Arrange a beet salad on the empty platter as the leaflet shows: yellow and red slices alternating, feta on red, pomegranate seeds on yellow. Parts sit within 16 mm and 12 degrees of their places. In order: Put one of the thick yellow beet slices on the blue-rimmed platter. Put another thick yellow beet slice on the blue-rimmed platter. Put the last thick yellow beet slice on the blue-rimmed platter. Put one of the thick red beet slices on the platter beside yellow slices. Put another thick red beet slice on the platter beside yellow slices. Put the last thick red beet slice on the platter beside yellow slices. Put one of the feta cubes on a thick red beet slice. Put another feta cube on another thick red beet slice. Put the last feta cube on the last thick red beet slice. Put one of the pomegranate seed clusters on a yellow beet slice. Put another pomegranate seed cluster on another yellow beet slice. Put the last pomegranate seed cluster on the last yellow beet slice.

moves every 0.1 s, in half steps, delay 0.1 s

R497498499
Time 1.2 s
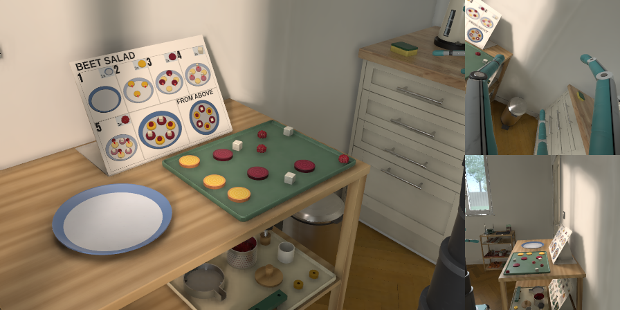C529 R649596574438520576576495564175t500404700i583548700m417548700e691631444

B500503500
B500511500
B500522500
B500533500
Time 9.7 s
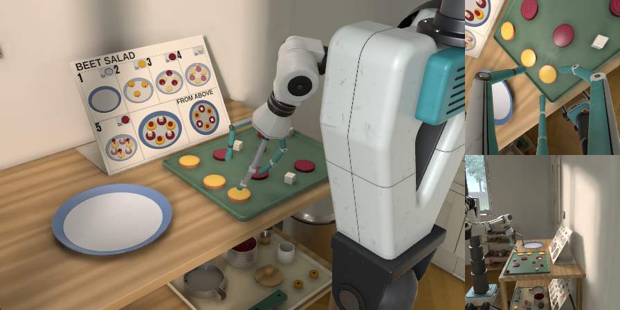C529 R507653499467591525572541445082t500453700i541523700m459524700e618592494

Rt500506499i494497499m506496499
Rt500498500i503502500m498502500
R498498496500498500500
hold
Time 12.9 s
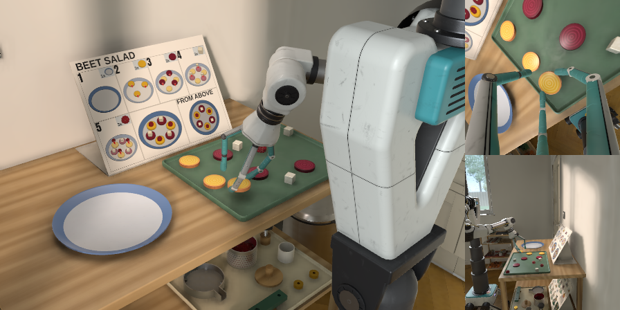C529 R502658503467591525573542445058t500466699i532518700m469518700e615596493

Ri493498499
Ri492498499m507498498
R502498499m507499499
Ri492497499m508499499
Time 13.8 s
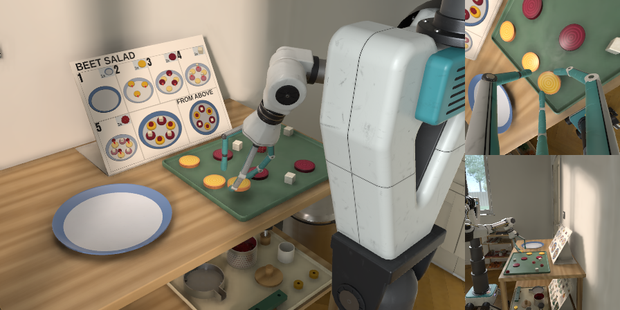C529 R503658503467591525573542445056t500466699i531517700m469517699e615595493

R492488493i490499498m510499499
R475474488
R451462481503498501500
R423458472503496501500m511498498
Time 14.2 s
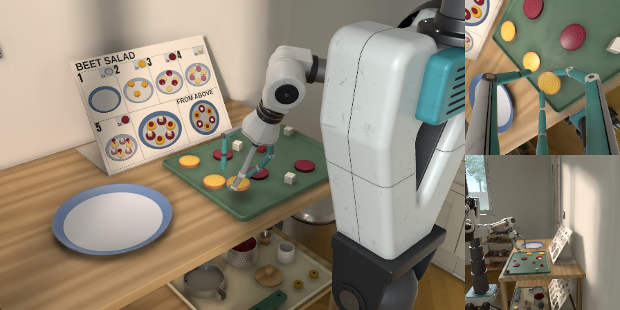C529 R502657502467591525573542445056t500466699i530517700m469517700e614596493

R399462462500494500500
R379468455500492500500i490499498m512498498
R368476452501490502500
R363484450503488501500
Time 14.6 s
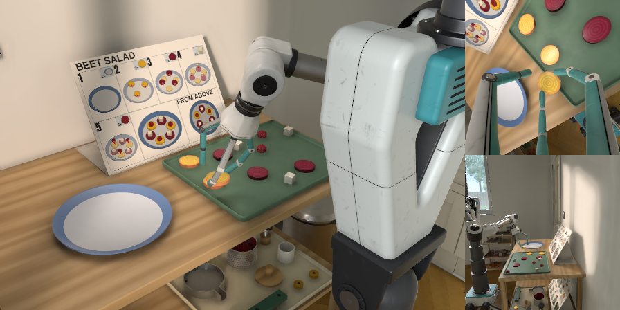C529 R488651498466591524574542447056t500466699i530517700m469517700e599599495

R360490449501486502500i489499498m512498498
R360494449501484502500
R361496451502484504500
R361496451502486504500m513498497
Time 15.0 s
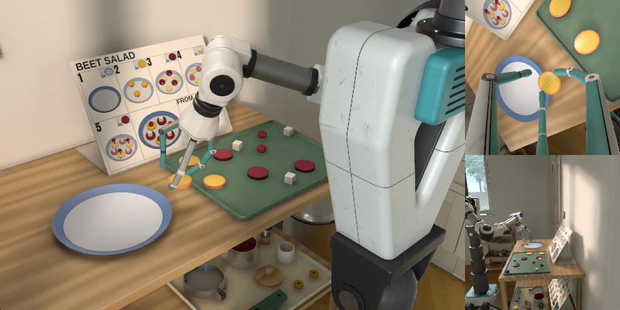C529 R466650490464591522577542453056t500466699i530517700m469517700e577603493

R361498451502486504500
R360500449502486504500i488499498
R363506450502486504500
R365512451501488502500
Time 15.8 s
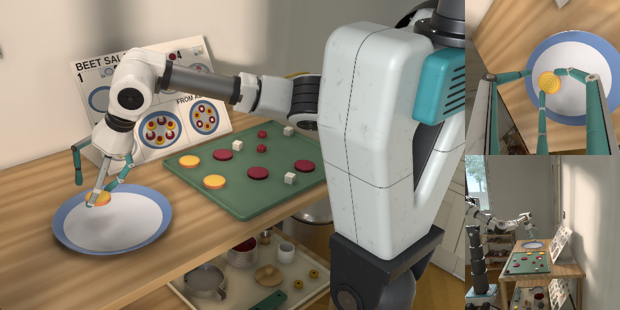C529 R423654476460590517583544464056t500466699i531517700m470517699e539600481

R467558486i486498497
R484550493
R494536497
R498522496
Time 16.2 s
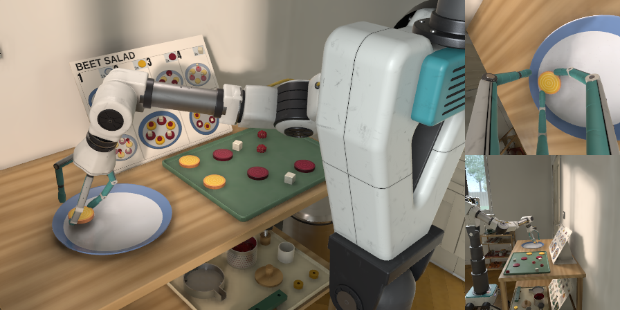C529 R415663474459590517583544465056t500466699i530517699m470517699e533602475

R501512497t500494500i491501498m508502498
R501504497t500491500i495503498m504504498
Ri497503498m503504498
Ri498503499m502504499
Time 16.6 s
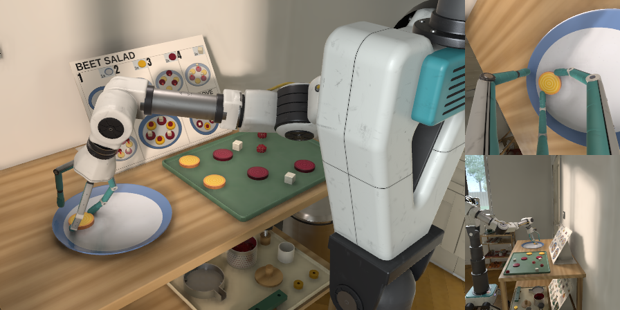C529 R415666474459590517583545465061t500461699i531519699m469519699e534603475

Rt500499500i499502500m502503500
Ri499502500m501503500
Ri500502501m500502501
Ri501502501m499502501
Ri502502501m498502501
R501490497i503502501m497502501
R501470497i504502501m496502501
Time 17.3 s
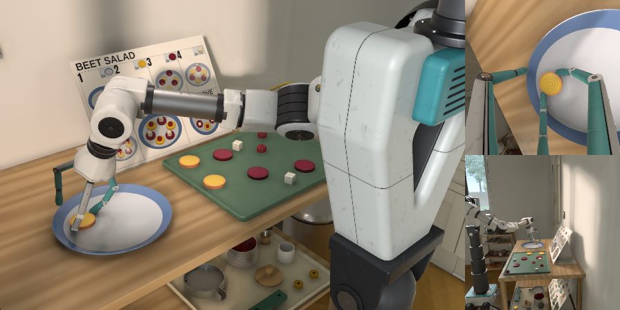C529 R415666474459590517583545465067t500458699i533521699m467521699e534602475

R514446504t500497500i506503501m494503501
R533428514503498501500i505501500m496501500
R560426531i503500500m497499500
R589438545500496500500
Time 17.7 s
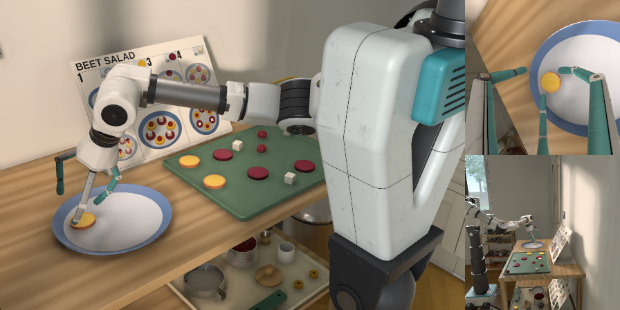C529 R418658475459589518583545466078t500455699i539524700m461524700e535601477

R609456556499496498500i500499500
R619470562498494496500e612504557
R623482562
R624490564498494496500
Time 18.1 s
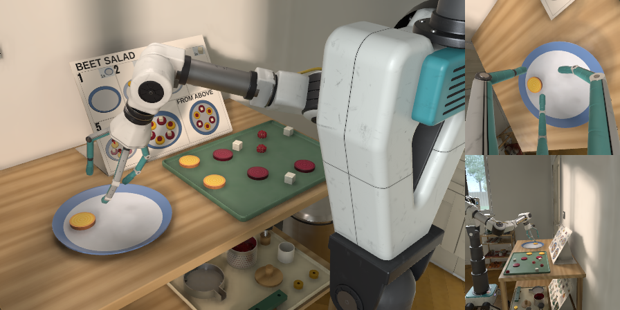C529 R434651484458589516583545468078t500455699i540523700m461522700e549600487

R624494564501494497500
R625496566501492497500
R624496564
R624500564498494496500
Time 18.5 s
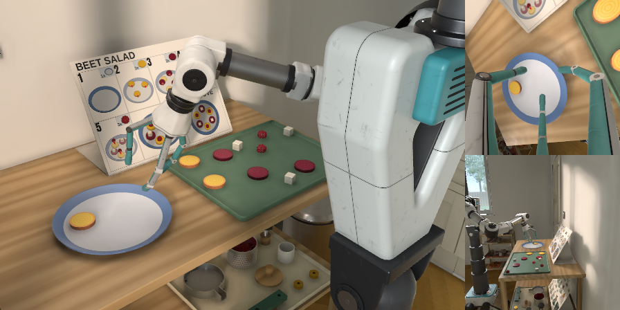C529 R454650494459590515585544471078t500455699i540523700m461522700e569600494

R624502564498494496500
R624506564498494496500
R618510560499494498500
R609514556
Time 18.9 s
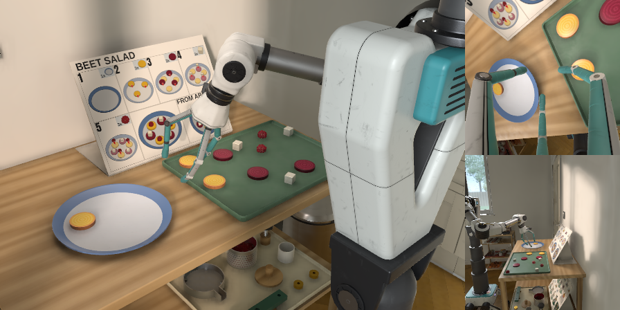C529 R474651505460591513586542473078t500455699i540523700m461522700e589597498

R592518547500496500500
R573522537
R550518525
R527512512
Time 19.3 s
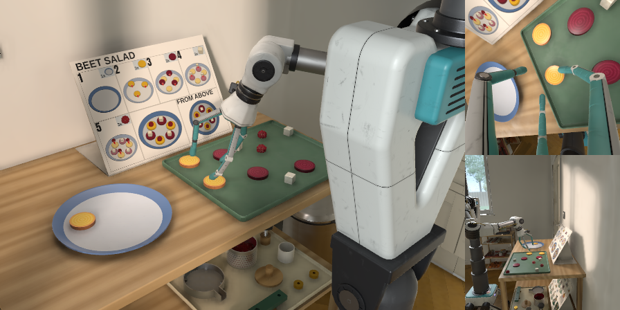C529 R488655513459591512587542475078t500455699i540523700m461522700e605593497

hold
hold
hold
hold
R493516499500496500500
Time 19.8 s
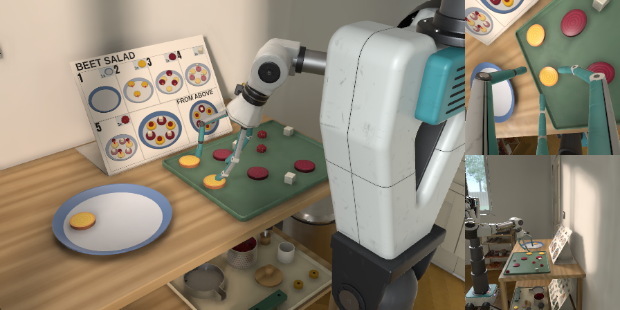C529 R491656514459591512587542475078t500455699i540523700m461522700e609593497

R487534501499492498500
R480546502499490498500
R479544503
R483536502
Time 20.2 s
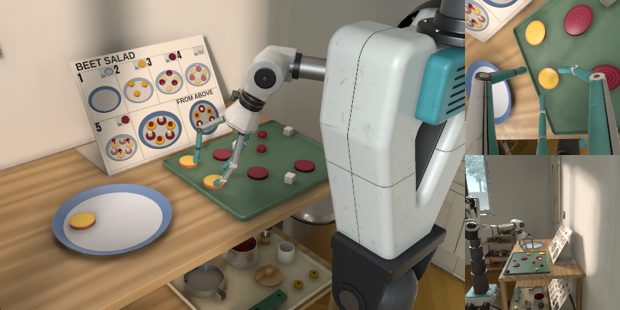C529 R489661514460591510588542478078t500455699i540523700m461522700e607594496

R487528501t500503500i497499500m503499500
R491518500t500508500i493496500m508496500
R495510498t500501500i498499499m502499499
Rt500506500i492496499m507496499
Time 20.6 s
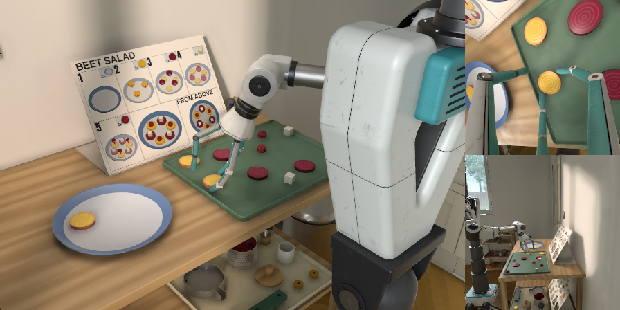C529 R487665515459591510588542479067t500460699i535520700m465520700e604597496

Rt500510499i487493498m513493498
Rt500513498i485492498m515492498
Ri487494498
Rt500496501i498502501m502503501
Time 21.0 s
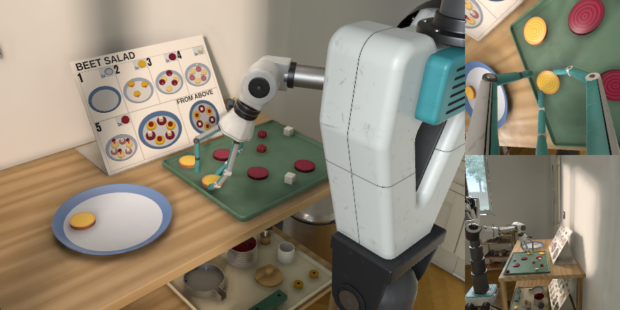C529 R487666515460591510588542479052t500471698i531514699m469514699e604597495

R499496498t500494502i498504501
R499488498i497505501m502504501
R501478497m503504500
R501460497i496503500m504503500
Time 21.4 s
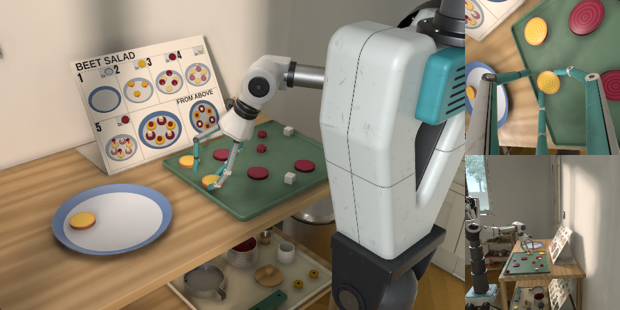C529 R486666515460591510588542479058t500466699i532518700m468517700e604597496

R501446497
R498454496i495499499m505500499
Rm505499499
R498488496500498500500i495498499m506498499
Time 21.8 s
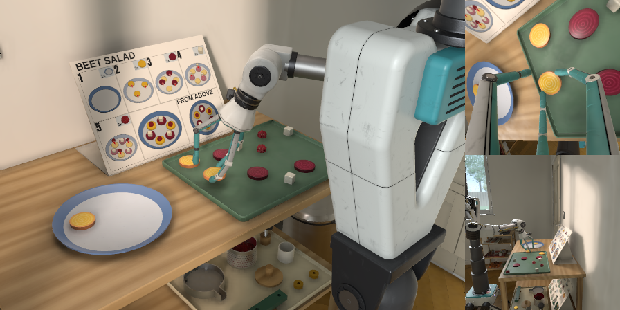C529 R487659515459591510588542479059t500466699i531519700m468520700e604595497

Ri494498499
Ri494498499m507497499
R501496497i493498499
Ri493497499m507497499
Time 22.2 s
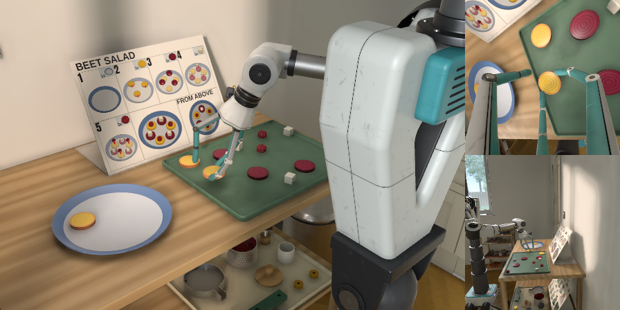C529 R486658515459591509589542479058t500466699i531519700m469518700e604594497

Rm507497498
R494490489i493497498m508497498
R484476479i492498498
R466464459500502500500m508499499
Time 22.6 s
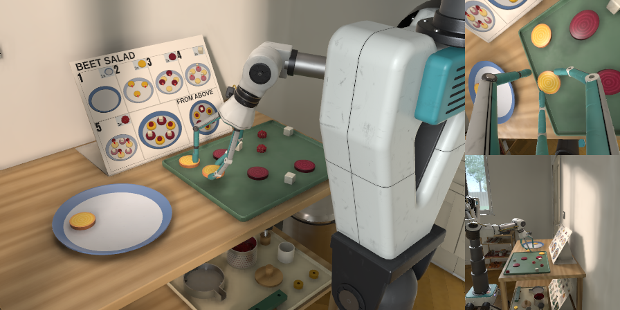C529 R486658515459591509589542479057t500466699i531517700m469516699e604594497

R447456438i491498499
R431460417500504500500m509499499
R417466400503504501500
R411478392503506501500i491499498
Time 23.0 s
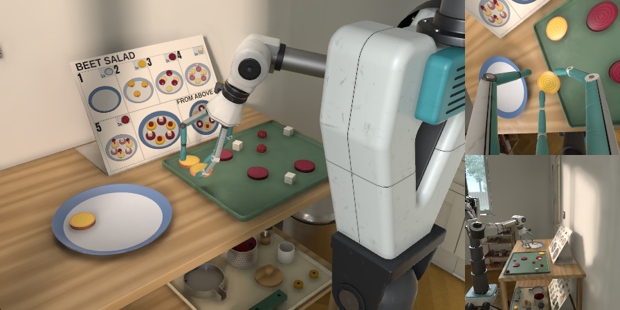C529 R478652505459591510588542478056t500466699i531517700m469516700e598595498

R405484386
R405492386501506502500i490499498m510500498
R404496384
R405504386501506502500
